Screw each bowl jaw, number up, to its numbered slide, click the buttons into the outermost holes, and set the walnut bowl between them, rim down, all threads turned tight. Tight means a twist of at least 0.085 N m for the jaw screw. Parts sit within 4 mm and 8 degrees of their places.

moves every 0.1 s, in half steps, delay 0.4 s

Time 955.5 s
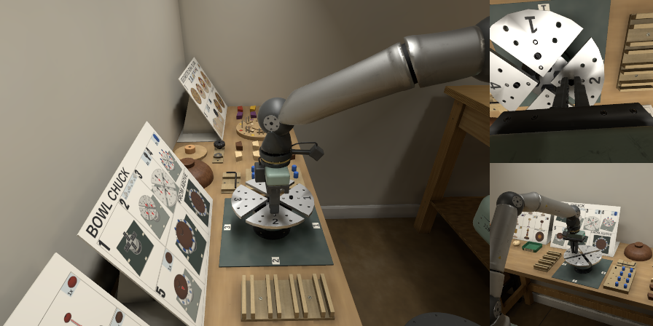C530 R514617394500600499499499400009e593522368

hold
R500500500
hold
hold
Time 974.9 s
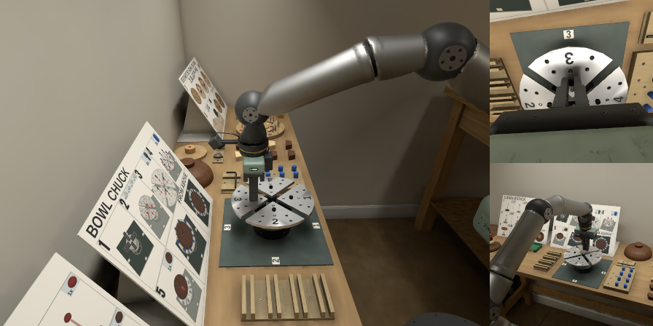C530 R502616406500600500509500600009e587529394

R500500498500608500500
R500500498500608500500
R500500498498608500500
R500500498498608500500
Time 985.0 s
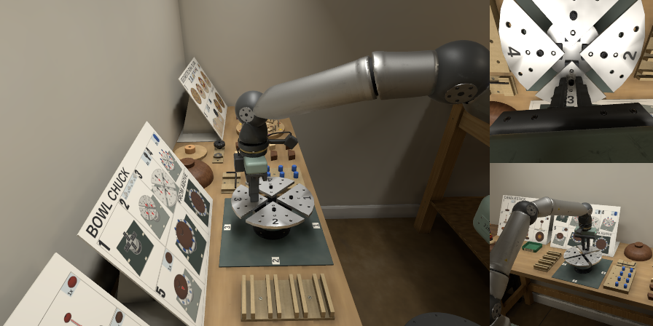C530 R502616406500600500522500403014e584533376

R500500500500392500500
R500500502500392500500
R500500500500392500500
R500500500500392500500
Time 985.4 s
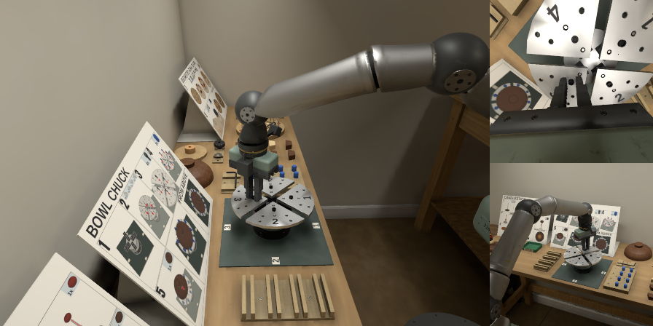C530 R502616405500600500587500451014e585531381

R500500500500390500500
R500500500500392500500
R500500500500392498500
R500500500500392498500
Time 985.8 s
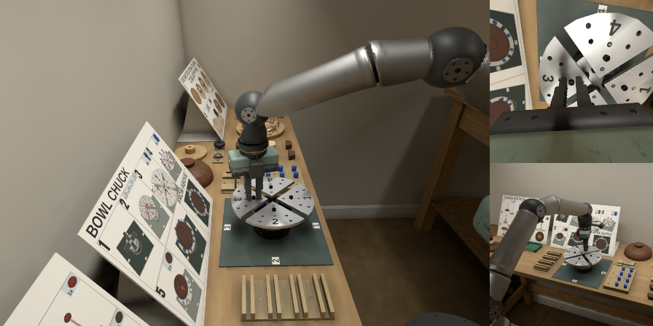C530 R502616405500600500595500532014e586530386

R500500500500392500500
R502500500500392500500
R500500500500392500500
R498500500500390500500
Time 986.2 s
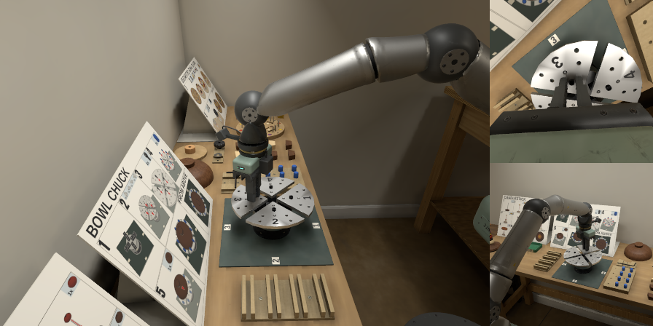C530 R502616406500600500539500592014e587529392

R500500500500392500500
R500500500500392500500
R500500500500392500500
R500500500500392500500
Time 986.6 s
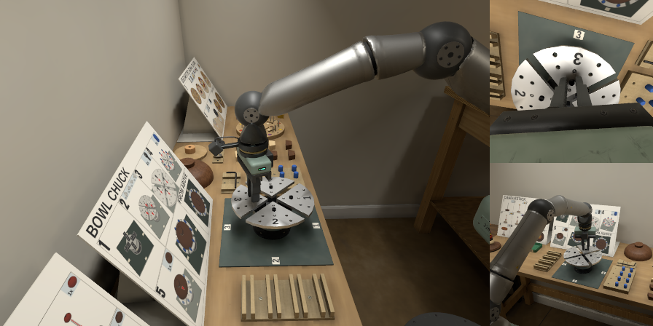C530 R502616406500600500458500591014e587529397

R500502500500392500500
R500502500500390500500
R500500500500392500500
R500498500500392500500
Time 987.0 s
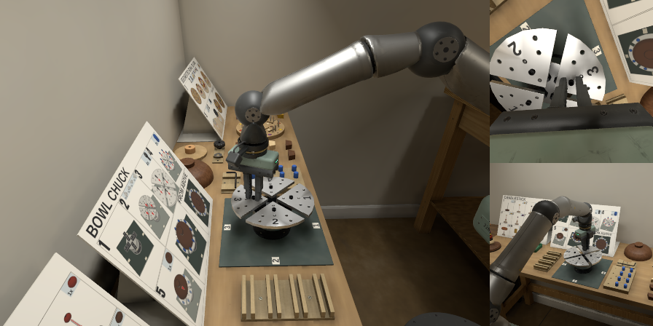C530 R502616406500600500405500530014e588529402

R500500500500392500500
R500500500500392500500
R500500500500396500500
R500500500500420500500
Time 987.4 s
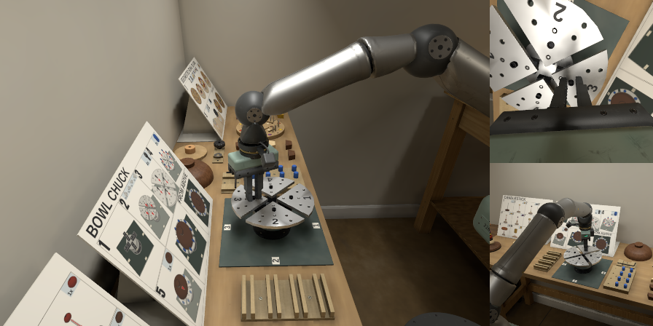C530 R502616405500600500414500449014e589531408

R500500500500448500486
R500500500500472500500
hold
R500500500500498500500
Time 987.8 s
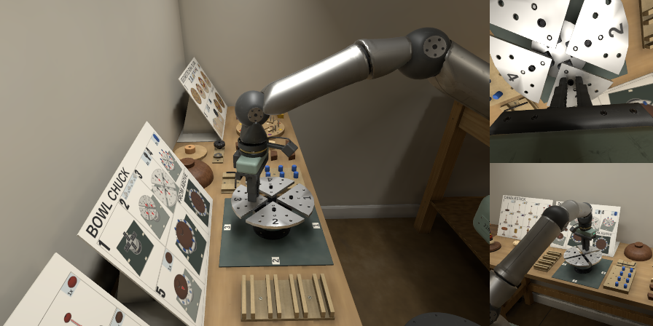C530 R502616406500600500476500403014e589533413

hold
hold
R500500498500548500500
R500502498500594500500
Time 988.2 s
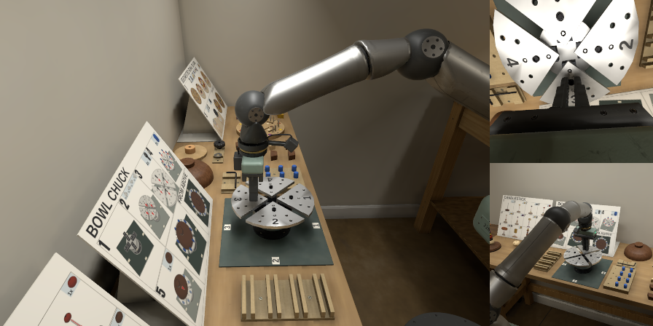C530 R502616406500600500494500400009e589534414

R500502498500608500500
R500502500500608500500
R500502500500608500500
R500502500500608500500
R500502498500608500500
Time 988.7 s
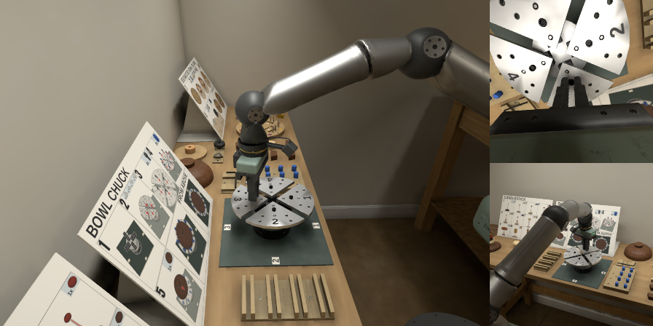C530 R502616406500600500460500408009e589532412

R500502498500608500500
R500502498500608500500
R500502500500608500500
R500502500500608500500
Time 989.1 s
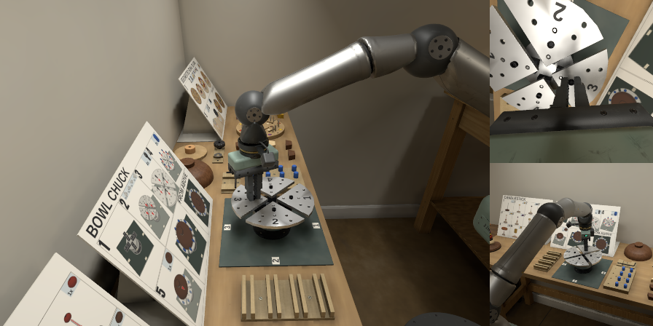C530 R502616406500600500405500468009e588530407

R500502500500608500500
R500502498500608500500
R500502498500608500500
R500502500500610500500
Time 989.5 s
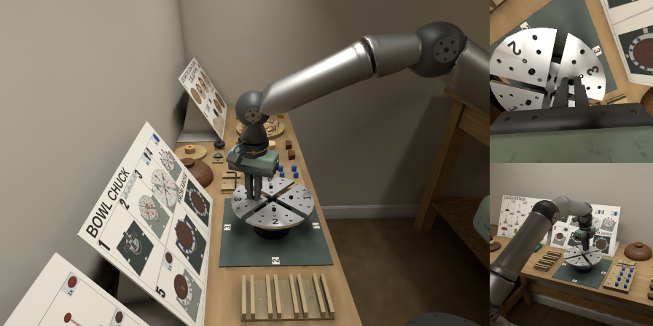C530 R502616406500600500413500549009e588529402

R500502500500610500500
R500502500500608500500
R500502500498608500500
R500502500498608500500
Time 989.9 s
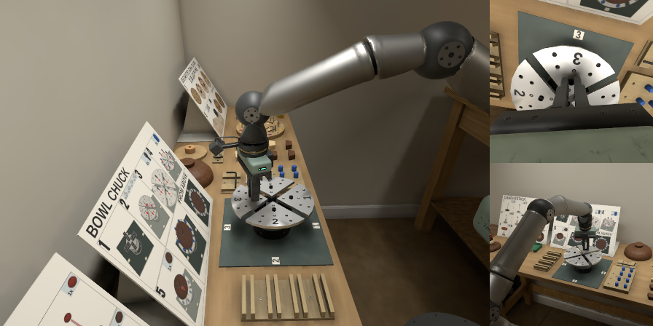C530 R502616406500600500478500597009e587529396

R500502500500608500500
R500502500500608500500
R500502500500608500500
R500502500500608498500
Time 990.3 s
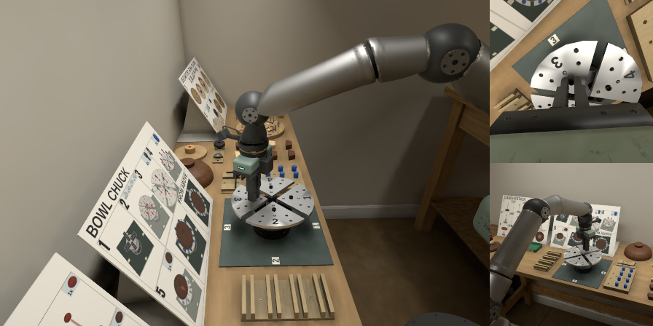C530 R502616406500600500558500581009e587529391

R500502500500608498500
R500502500500608500500
R500502500502610500500
R500502500502610500500
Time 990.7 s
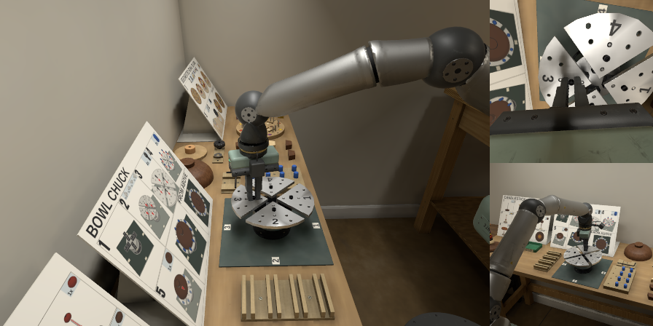C530 R502616406500600499599500512009e586530386

R500502500500608500500
R500502500500608500500
R500502500500604500500
R500502500500580500500
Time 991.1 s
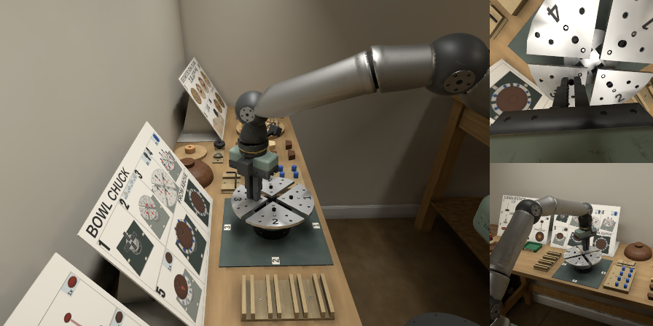C530 R502616406500600500575500434009e585532380

R500502500500552500510
R500502500500528500505
hold
hold
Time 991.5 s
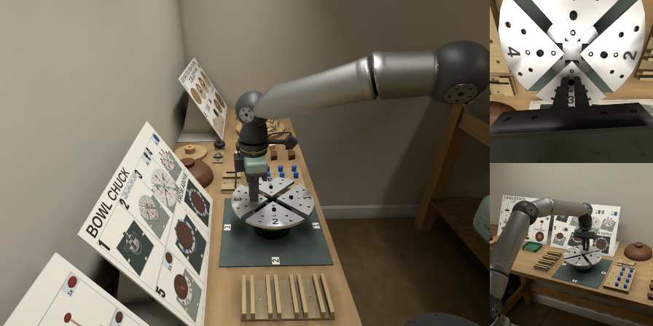C530 R502616406500600500502500400009e584534376

hold
hold
R500500500500454500500
R500500500500408500500
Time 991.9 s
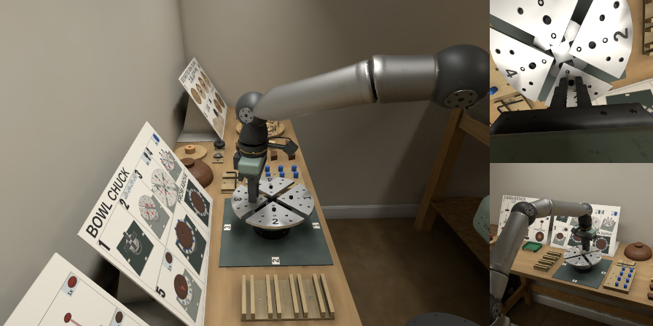C530 R502617406499600500477500403014e584535374

R500498500500392500500
R500500500500392500500
R500500500500392500500
R500500500500390500500
R500500498500390500500
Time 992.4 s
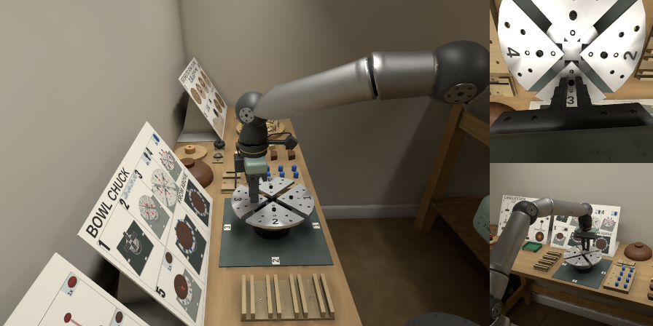C530 R502617406500600500522500402014e584534376

R500500500500392500500
R500500500500392500500
R500500500500392500500
R500500500500392500500
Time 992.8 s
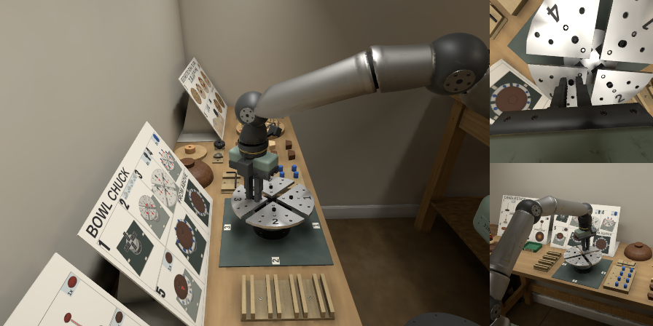C530 R502617406500600500587500452014e585531381

R500500500500392500500
R500500500500392500500
R500500500500392500500
R500500500500392500500
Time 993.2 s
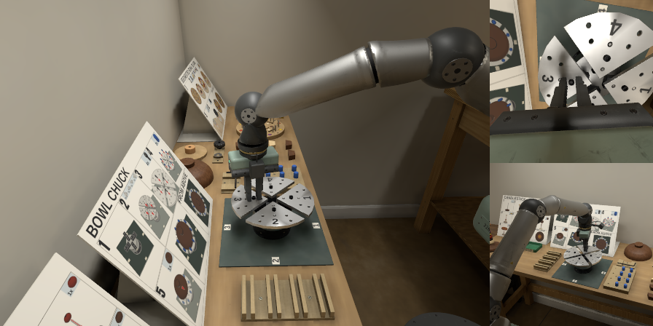C530 R502617405500600500595500532014e586530386

R500500500500392500500
R500500502500392498500
R500500500500392498500
R500500500500390500500
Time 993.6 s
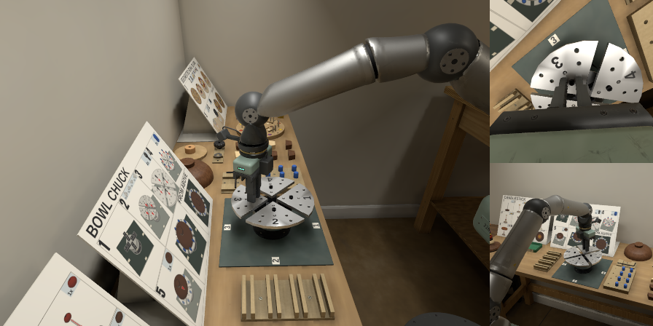C530 R502617405500600500540500592014e587529392

R502500500500390500500
R500500500500392500500
R500502500500392500500
R500500500500392500500
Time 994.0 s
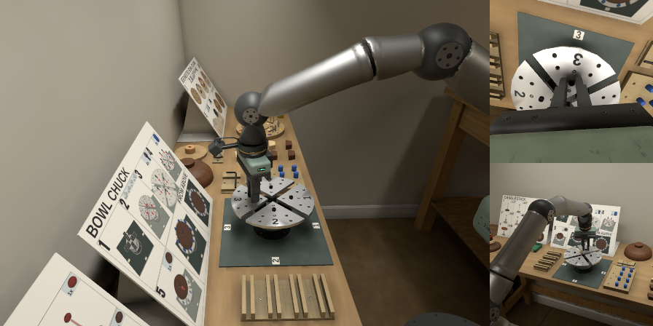C530 R502617406500600500458500591014e587529397

R500500500500392500500
R500500500500392500500
R500500500500392500500
R500500500500392500500
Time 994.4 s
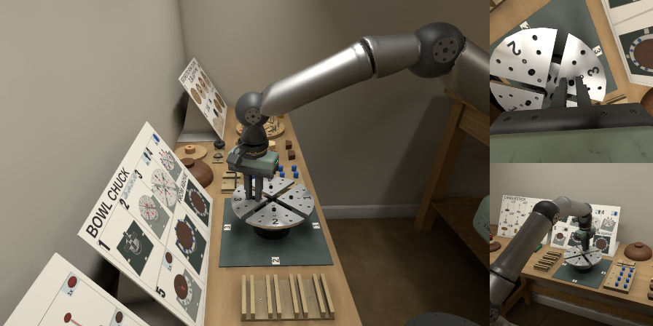C530 R502617406500600501404500530014e588529403

R500500500500392500500
R500500500500392500500
R500500500500396500500
R500500500500418500500
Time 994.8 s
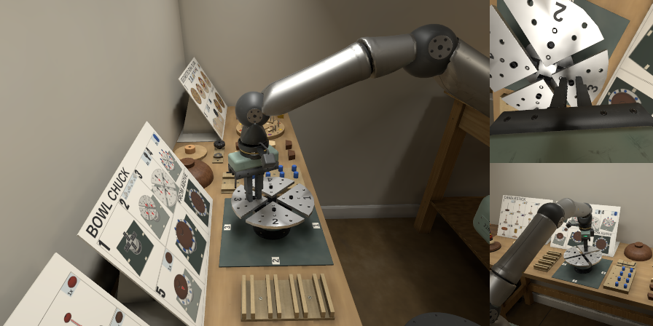C530 R502617406500600500414500449014e589531408

R500500500500446500486
R500500498500474500500
R500502500498492500500
hold
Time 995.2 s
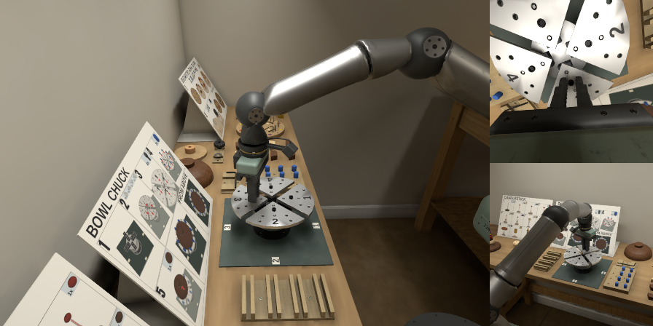C530 R502617406499600500476500403014e589533413

hold
R500502500500546500500
R500502500500594500500
R500502498500608498500
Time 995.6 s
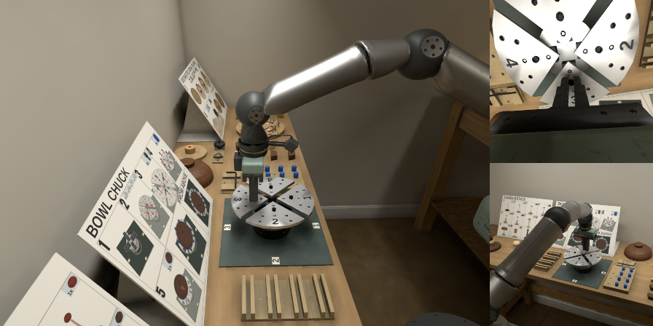C530 R502617406500600500494500400009e589534415

R500502500500608498500
R500502500500608500500
R500502500502608500500
R500502500502608498500
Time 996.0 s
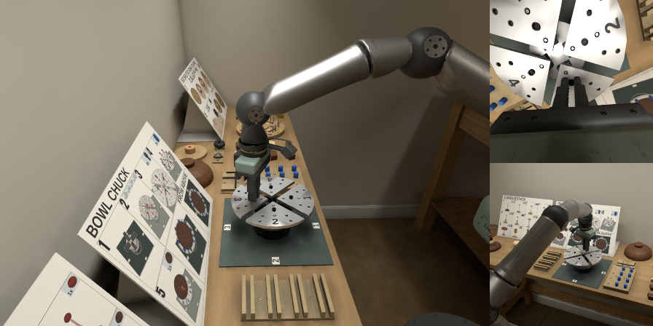C530 R502617406499600500451499413009e589533413

R500502500500608498500
R500502500500610500500
R500502500500610500500
R500502500500608500500
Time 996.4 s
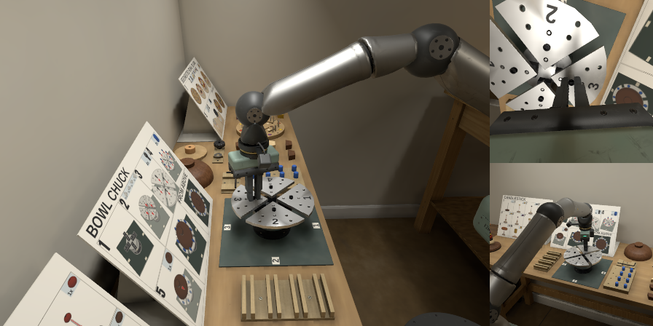C530 R502617406500600500402500478009e589530407

R500502500500608500500
R500502500500608500500
R500502500500608500500
R500502500500608498500
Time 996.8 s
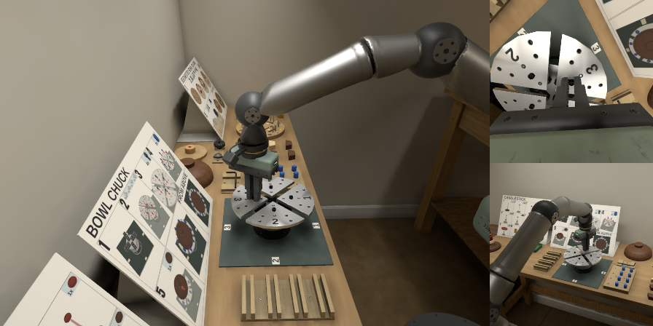C530 R502617406500600500419500558009e588529402

R500502500500608498500
R500502498500610500500
R500502498500608500500
R500502500500608500500
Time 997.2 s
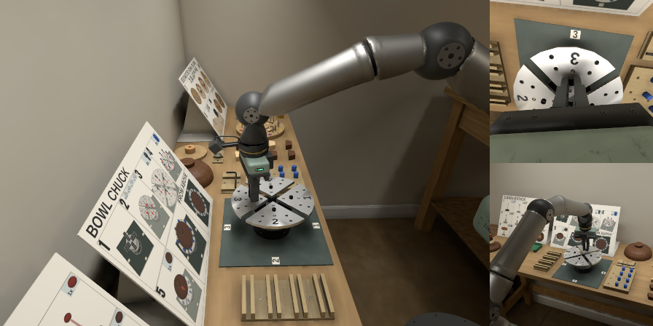C530 R502617406500600500488500599009e587529396

R500502500500608500500
R500502498500608500500
R500502498500608500500
R500502498500608500500
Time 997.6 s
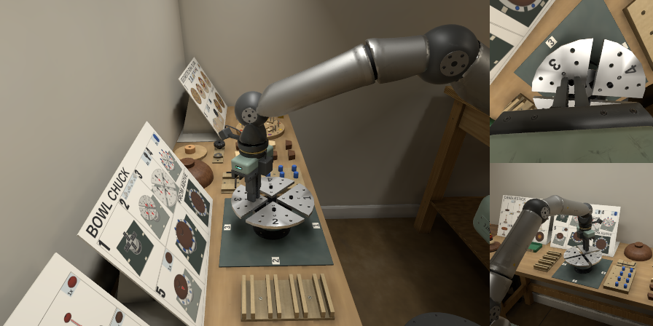C530 R502617406500600500566500575009e586529391

R500502498500608500500
R500502498500610500500
R500502498500608500500
R500502498500608500500
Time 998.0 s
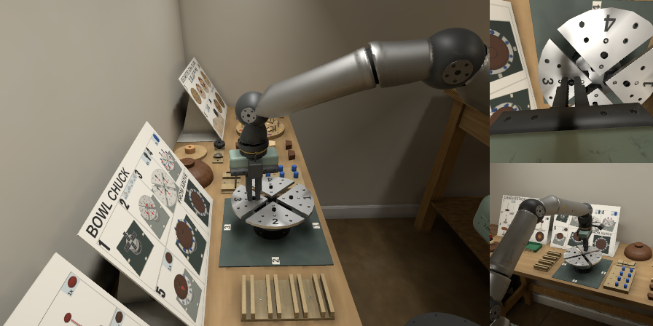C530 R502617406500600500600500501009e586530386

R500502500500608500500
R500502500500610500500
R500502500500604500500
R500502498500580500500
